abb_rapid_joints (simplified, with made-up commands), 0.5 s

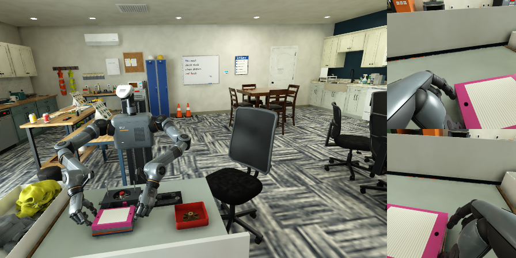R joints 61 50 -65 81 62 -40 72, 745 -128 849, 4 53 -85, 98 -18 -7, 27, tips 17 16 123, 26 76 125, 6 44 75, -13 40 67. L joints 63 42 -63 76 63 -42 65, 753 75 849, 0 -52 -85, -99 -9 5, 28, tips 17 -16 123, 26 -77 125, 6 -44 75, -13 -40 67. Torso joints 560. Base. Camera 1587 236 1491, -95 14 -28, 15 99 -4
T_ROB_R: MoveAbsJ [61.3,50.5,-65.1,81.3,62.1,-40.4,72.0], v10, fine, tool0;
T_ROB_R: g_MoveTo 27.2;
T_ROB_R: Set_thumb [16.7,16.1,123.5];
T_ROB_R: Set_index [26.2,75.8,124.7];
T_ROB_R: Set_middle [5.6,43.7,74.9];
T_ROB_R: Set_ring [-13.1,40.3,66.9];
T_ROB_L: MoveAbsJ [62.7,42.4,-62.9,75.5,62.7,-41.7,65.5], v10, fine, tool0;
T_ROB_L: g_MoveTo 27.6;
T_ROB_L: Set_thumb [16.7,-16.2,123.5];
T_ROB_L: Set_index [26.2,-76.7,124.9];
T_ROB_L: Set_middle [5.6,-43.9,75.4];
T_ROB_L: Set_ring [-13.1,-40.3,67.3];
Set_torso [560.5];
Set_base [0.0,0.0,0.0];

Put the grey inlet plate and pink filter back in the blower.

T_ROB_R: MoveAbsJ [61.1,50.8,-66.8,80.3,63.0,-38.2,71.1], v40, fine, tool0;
T_ROB_R: g_MoveTo 27.5;
T_ROB_R: Set_thumb [17.9,16.2,123.5];
T_ROB_R: Set_index [26.5,75.8,124.9];
T_ROB_R: Set_middle [5.6,43.7,75.0];
T_ROB_R: Set_ring [-13.1,40.6,67.2];
T_ROB_L: MoveAbsJ [61.5,42.3,-62.9,74.4,63.3,-40.2,63.7], v40, fine, tool0;
T_ROB_L: g_MoveTo 28.0;
T_ROB_L: Set_thumb [16.9,-15.8,123.5];
T_ROB_L: Set_index [26.3,-76.1,125.0];
T_ROB_L: Set_middle [5.6,-43.5,74.9];
T_ROB_L: Set_ring [-13.1,-39.9,67.0];
